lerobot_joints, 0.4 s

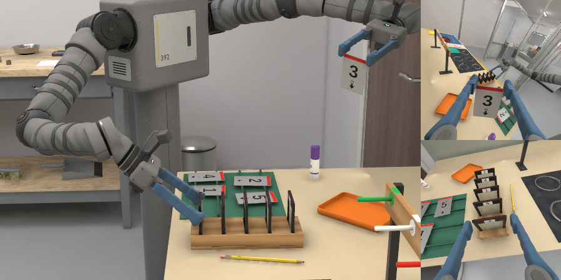R joints 17 54 -4 86 -113 77 -70, 604 -435 80, 56 52 -64, 68 -73 0, 94. L joints 105 -10 133 37 70 135 -144, 712 41 363, -3 -97 -24, -98 -2 21, 64. Camera 1453 -1285 627, -65 69 -31, 73 68 -2
{"right_j1.pos": 17.3, "right_j2.pos": 53.5, "right_j3.pos": -4.2, "right_j4.pos": 85.9, "right_j5.pos": -112.8, "right_j6.pos": 77.4, "right_j7.pos": -70.1, "right_grip.pos": 76, "left_j1.pos": 104.7, "left_j2.pos": -9.7, "left_j3.pos": 132.8, "left_j4.pos": 37.5, "left_j5.pos": 69.8, "left_j6.pos": 135.3, "left_j7.pos": -143.9, "left_grip.pos": 52}

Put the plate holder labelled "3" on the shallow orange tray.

{"right_j1.pos": 17.0, "right_j2.pos": 53.3, "right_j3.pos": -4.3, "right_j4.pos": 85.7, "right_j5.pos": -112.8, "right_j6.pos": 77.0, "right_j7.pos": -70.3, "right_grip.pos": 48, "left_j1.pos": 104.7, "left_j2.pos": -9.7, "left_j3.pos": 132.8, "left_j4.pos": 37.5, "left_j5.pos": 69.8, "left_j6.pos": 135.3, "left_j7.pos": -143.9, "left_grip.pos": 44}
